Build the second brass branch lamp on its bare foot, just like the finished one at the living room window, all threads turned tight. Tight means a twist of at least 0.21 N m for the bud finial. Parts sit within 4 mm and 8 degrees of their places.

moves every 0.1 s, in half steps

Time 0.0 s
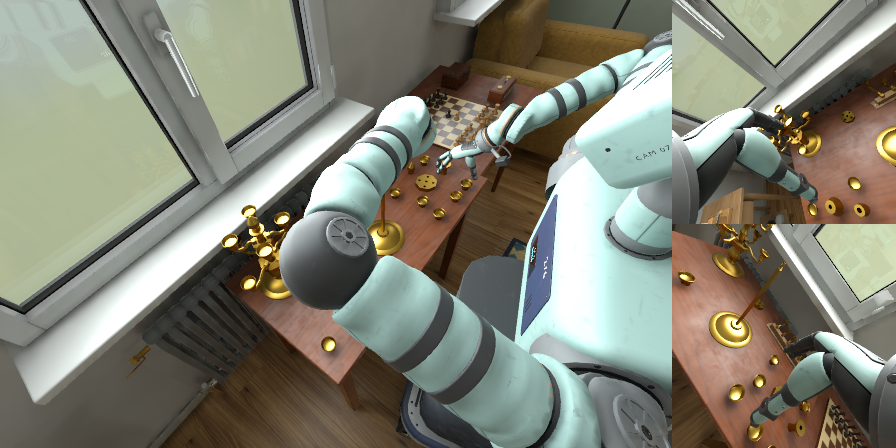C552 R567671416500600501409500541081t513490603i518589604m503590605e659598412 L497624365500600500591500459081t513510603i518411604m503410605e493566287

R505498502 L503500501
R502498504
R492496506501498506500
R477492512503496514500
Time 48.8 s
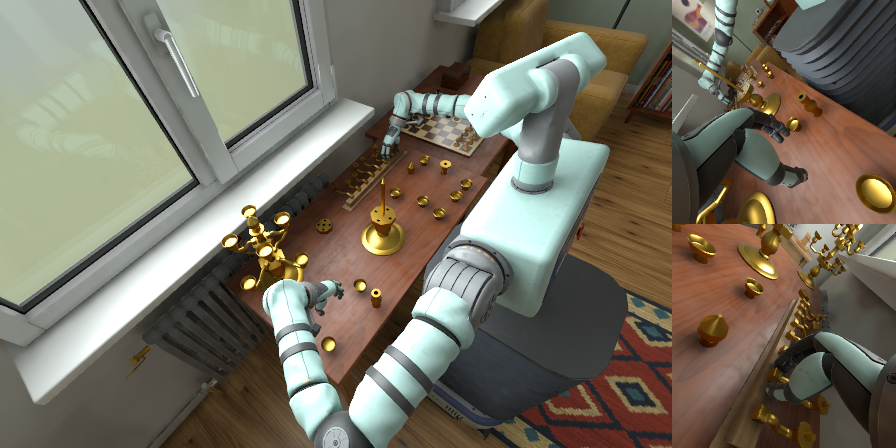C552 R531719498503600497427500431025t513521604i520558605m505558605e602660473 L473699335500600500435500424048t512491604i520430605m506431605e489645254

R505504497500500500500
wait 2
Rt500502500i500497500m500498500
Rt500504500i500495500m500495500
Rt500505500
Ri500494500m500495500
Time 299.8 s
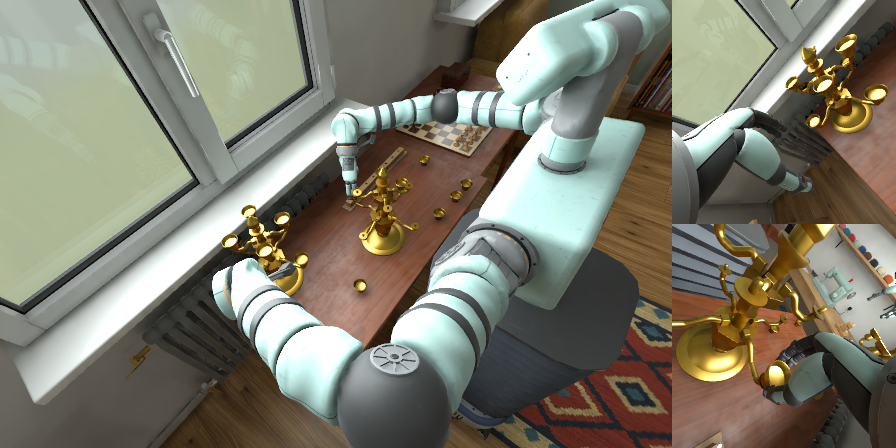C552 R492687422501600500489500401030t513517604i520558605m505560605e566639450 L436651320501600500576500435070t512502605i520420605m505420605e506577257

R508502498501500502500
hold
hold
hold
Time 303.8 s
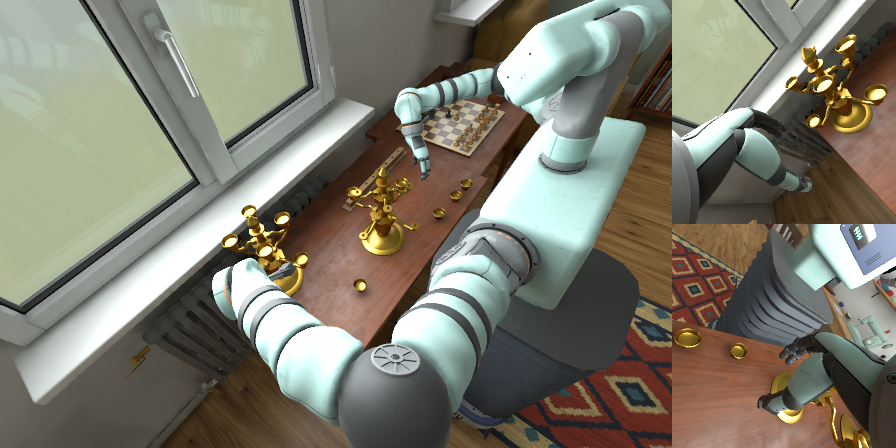C552 R548688438499600501523501403057t513504604i520574605m505574605e613637472 L436651320501600500576500435070t512502605i520420605m505420605e506578257

R574594451499488498500
R564594449497488499500
R548584453498488501500
R532572461500490500500
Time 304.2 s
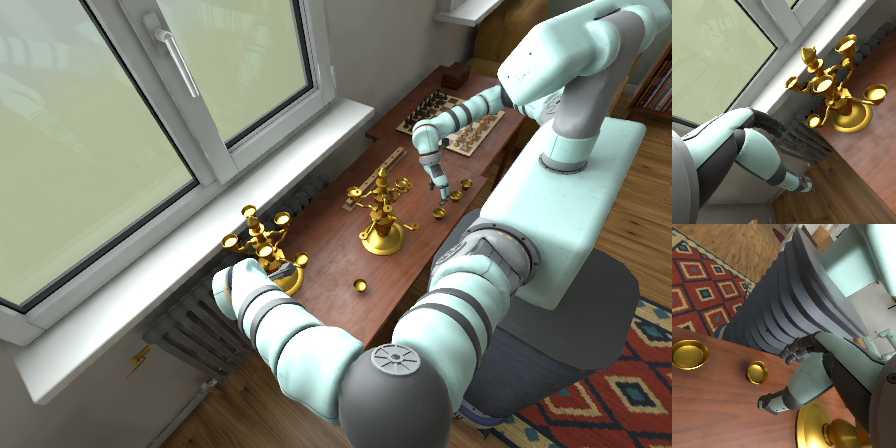C552 R561708427499600500531500405057t513504604i520574605m505575605e620646469 L436651320501600500576500435070t512502605i520420605m505420605e506578257

R520554474500494500500
R513534482500496500500
R509516491
R505506497
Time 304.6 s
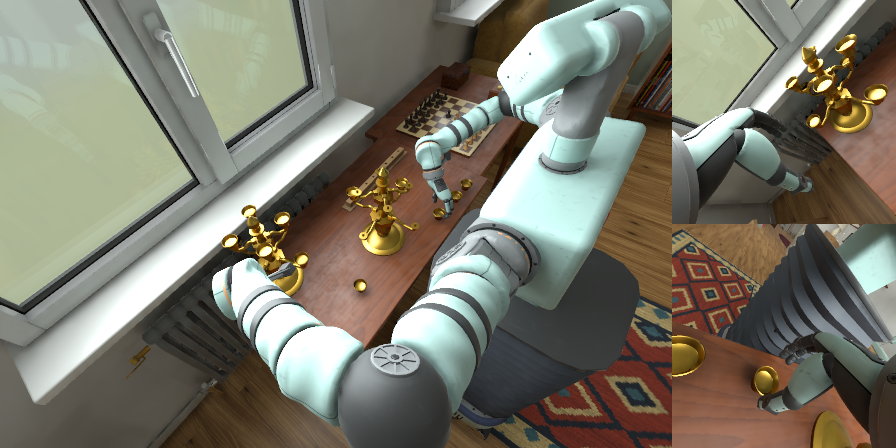C552 R564716423500600500535500406057t513504604i520574605m505575605e620651467 L436651320501600500576500435070t512502605i520420605m505420605e506578257

hold
hold
hold
R503514501t500502500i500499500m500499500
R503528501t500507500i500497500m500497500
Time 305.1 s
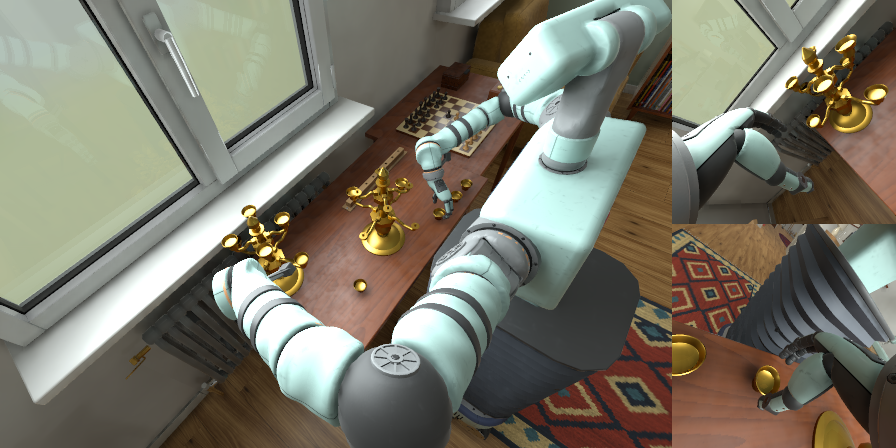C552 R564717423500600500535500406057t513505604i520574605m505574605e620652467 L436651320501600500576500435070t512502605i520420605m505420605e506578257

R503530501t500502500i500499500m500499500
R504526500t500505500i500497500m500497500
R504516498t500499500i500499500m500499500
hold
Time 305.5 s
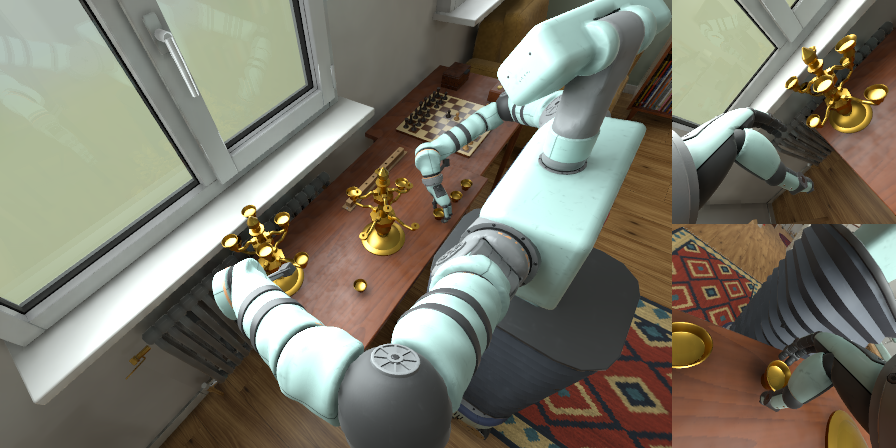C552 R564723423500600500535500406050t513509605i520571605m505572605e619654466 L436651320501600500576500435070t512502605i520420605m505420605e506578257

hold
hold
Rt500503500i500498500m500497500
Rt500505500i500495500m500495500
Rm500495500
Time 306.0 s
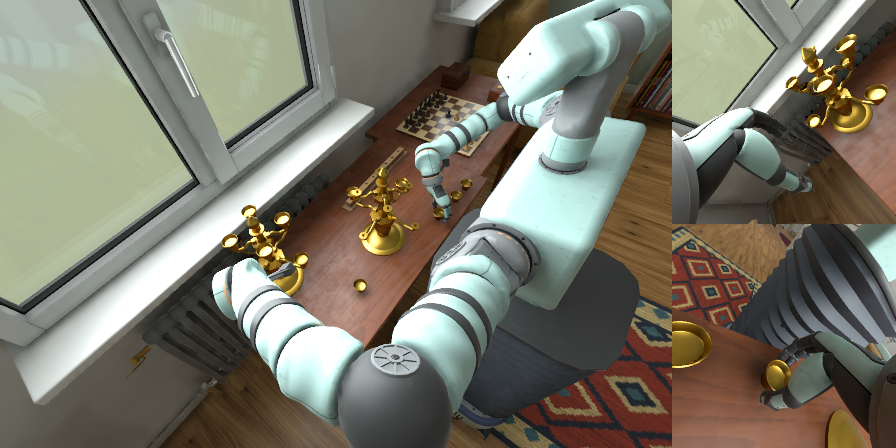C552 R564723423500600500535500406045t513511605i520568605m505568605e619654466 L436651320501600500576500435070t512502605i520420605m505420605e506578257

Rt500504500i500495500m500495500
Rt500504500i500495500m500495500
Rt500504500i500495500m500495500
Rt500504500i500495500m500495500
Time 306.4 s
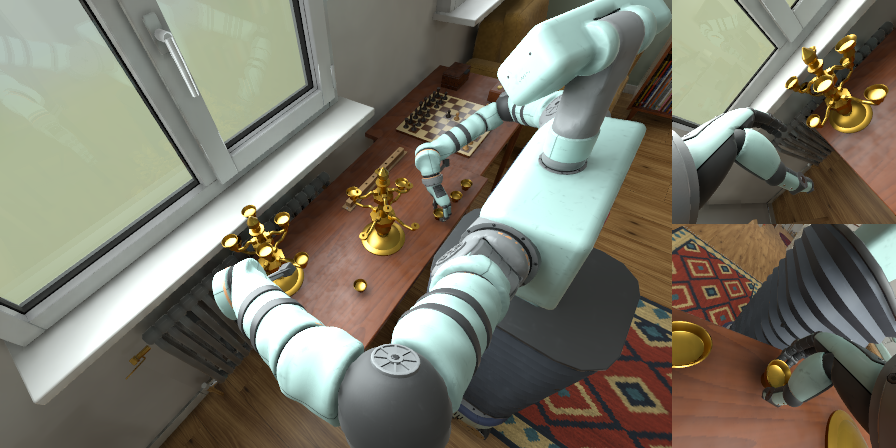C552 R564723423500600500535500406035t513515605i520562605m505563605e619654466 L436651320501600500576500435070t512502605i520420605m505420605e506578257

Rt500504500i500495500m500495500
Rt500499500i500495500m500500499
Rt500503499i500499499m500499499
Rt500508499i500498499m500497499
Rt501511498i500498499m500495499
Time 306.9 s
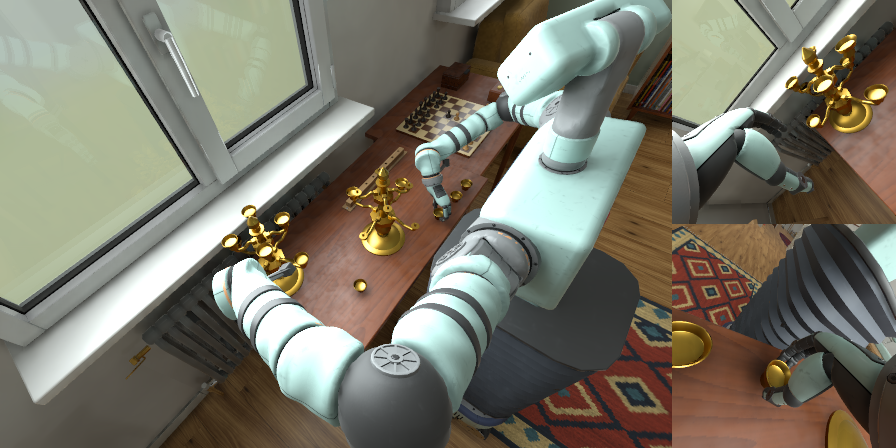C552 R564723423500600500535500406033t513515604i520560605m505561605e619654466 L436651320501600500576500435070t512502605i520420605m505420605e506578257

Rt500508499m500496499
Ri500496500m500496499
R503496501t500507499
R503482501m500495499
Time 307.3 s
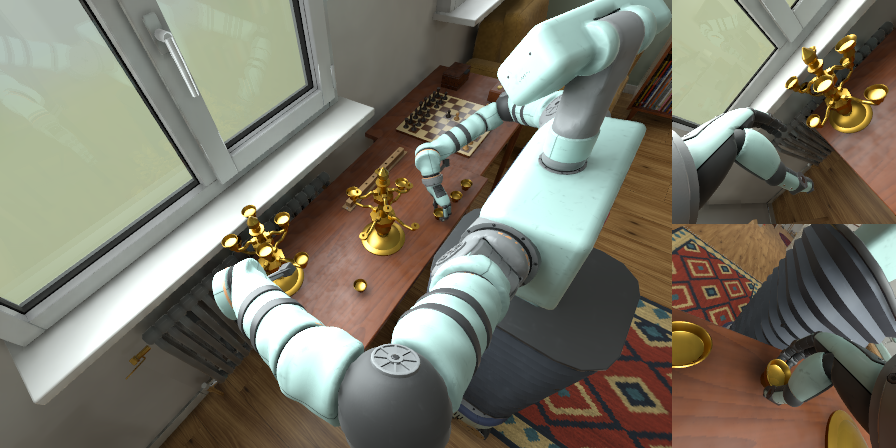C552 R564723423500600500535500406031t513517604i520560606m505561605e619654466 L436651320501600500576500435070t512502605i520420605m505420605e506578257

R503468501t501508499
R504466500i499496499
R504472498t501509499i499495499
R503484501t501510499
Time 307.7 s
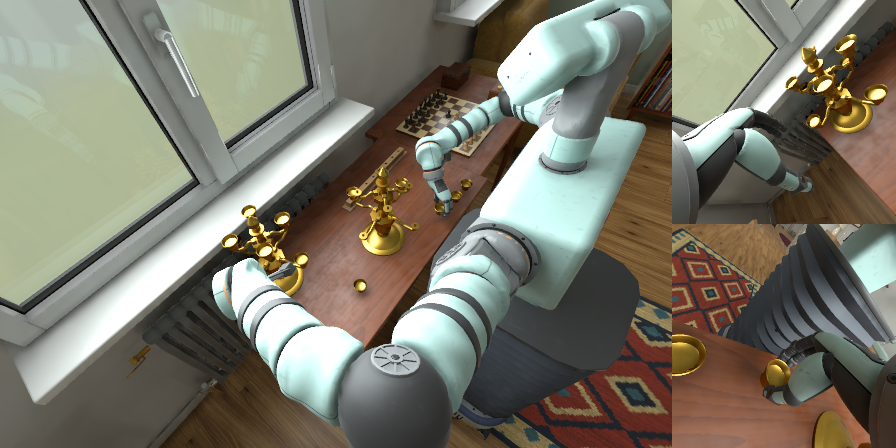C552 R564716423500600500535500406031t513516604i520560605m505560605e620651467 L436651320501600500576500435070t512502605i520420605m505420605e506578257

Rt501511498m500495499
Ri499495499
R504500498
R503496496
